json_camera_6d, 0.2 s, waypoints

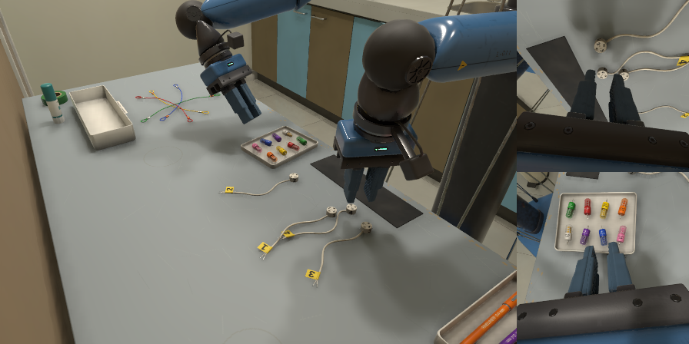R -17 -123 777, 51 85 13, -61 46 -64, 17. L 157 29 562, 1 71 70, -100 6 -5, 21. Camera 408, -2 -82 -57
{"right": {"position": [-0.017, -0.123, 0.777], "rotation": [0.606, -0.254, -0.754, -0.609, 0.462, -0.645], "gripper": 0.017}, "left": {"position": [0.157, 0.029, 0.562], "rotation": [0.079, 0.701, -0.708, -0.997, 0.062, -0.049], "gripper": 0.021}}

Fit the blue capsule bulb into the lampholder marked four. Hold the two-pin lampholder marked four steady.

{"right": {"position": [-0.017, -0.123, 0.777], "rotation": [0.605, -0.254, -0.754, -0.609, 0.462, -0.645], "gripper": 0.017}, "left": {"position": [0.156, 0.030, 0.564], "rotation": [-0.002, 0.705, -0.710, -1.000, 0.011, 0.014], "gripper": 0.021}}
